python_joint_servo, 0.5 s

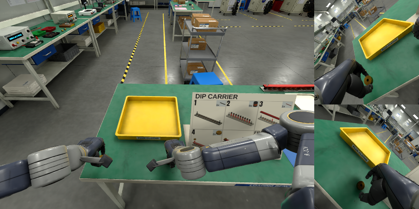R joints 31 80 -114 122 29 -76 95, 384 -53 44, 0 0 -100, 98 19 0, 28, tips 15 17 125, 15 76 125, 6 43 74, -10 40 66, -22 38 59. L joints 77 83 -104 141 40 -72 71, 352 211 113, 0 0 -100, -100 1 0, 13, tips 15 -27 124, 15 -66 125, 6 -45 63, -10 -43 56, -22 -42 51. Torso joints 524. Base. Head 0 43. Camera 116 1 611, 73 0 -68, 0 -100 0
right.servo_j([0.539, 1.388, -1.997, 2.133, 0.511, -1.326, 1.659])
right.gripper.move(0.028)
right.move_thumb(0.015, 0.017, 0.125)
right.move_index(0.015, 0.076, 0.125)
right.move_middle(0.006, 0.043, 0.074)
right.move_ring(-0.010, 0.040, 0.066)
right.move_little(-0.022, 0.038, 0.059)
left.servo_j([1.349, 1.452, -1.818, 2.459, 0.694, -1.258, 1.239])
left.gripper.move(0.013)
left.move_thumb(0.015, -0.027, 0.124)
left.move_index(0.015, -0.066, 0.125)
left.move_middle(0.006, -0.045, 0.063)
left.move_ring(-0.010, -0.043, 0.056)
left.move_little(-0.022, -0.042, 0.051)
torso.move(0.524)
base.move(0.000, 0.000, 0.000)
head.move(0.000, 0.749)

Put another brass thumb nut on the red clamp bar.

right.servo_j([0.541, 1.358, -2.029, 2.110, 0.465, -1.303, 1.668])
right.move_middle(0.006, 0.044, 0.074)
right.move_ring(-0.010, 0.040, 0.067)
right.move_little(-0.021, 0.038, 0.059)
left.servo_j([1.349, 1.452, -1.817, 2.459, 0.695, -1.258, 1.239])
left.gripper.move(0.000)
left.move_thumb(0.016, -0.036, 0.122)
left.move_index(0.016, -0.058, 0.124)
left.move_middle(0.007, -0.045, 0.063)
left.move_ring(-0.010, -0.044, 0.056)
left.move_little(-0.021, -0.041, 0.051)
head.move(0.002, 0.750)
